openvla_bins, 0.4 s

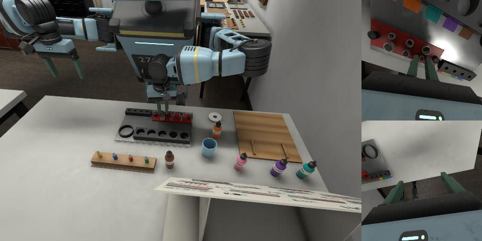R -424 -176 651, -1 70 71, -100 -8 6, 94. L -76 -42 754, -2 71 71, -100 5 -7, 18. Base. Camera 543, 2 -70 -71

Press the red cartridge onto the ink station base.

173 153 92 128 128 128 76 135 94 93 128 129 129 42 128 128 128
